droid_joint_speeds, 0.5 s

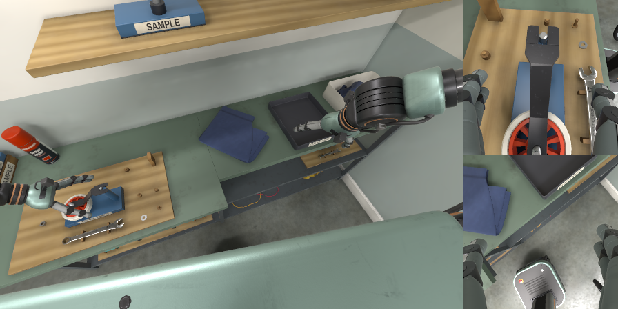R joints -20 126 141 -117 47 14, 418 -339 1128, 40 -12 -91, -43 -90 -7, 126, tips 0 -75 146, 12 74 147, -12 74 147. L joints 4 52 68 94 -88 -12, 433 453 936, 12 -66 -74, -98 -18 -1, 126, tips 0 72 147, 12 -71 148, -12 -72 148. Torso joints 827. Base. Camera 121 -11 1574, 52 -9 -85, -17 -99 0

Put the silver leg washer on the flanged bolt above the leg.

[0.00, 0.00, 0.00, 0.00, 0.00, 0.00, 0.00, 0.000, 0.000, 0.000, 0.000, 0.000, 0.000, 0.000, 0.000, 0.000, -0.01, 0.07, 0.00, 0.07, -0.02, 0.00, 0.19, 0.000, -0.032, -0.002, 0.000, 0.031, -0.001, 0.000, 0.034, -0.001, 0.000, 0.000, 0.000, 0.000]
